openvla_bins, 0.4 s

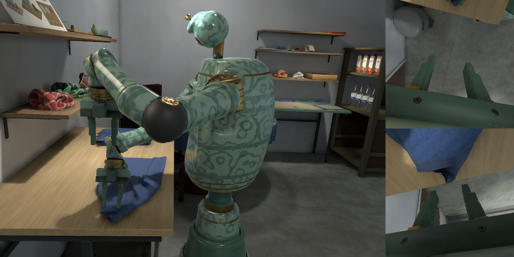R -281 261 1012, -4 99 -17, 100 5 5, 40. L -253 34 833, -5 96 26, 100 4 6, 47. Base. Camera 1397, 5 -96 -26

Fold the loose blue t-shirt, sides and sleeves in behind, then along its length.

130 80 142 147 129 127 92 128 128 128 128 128 128 108 128 128 128
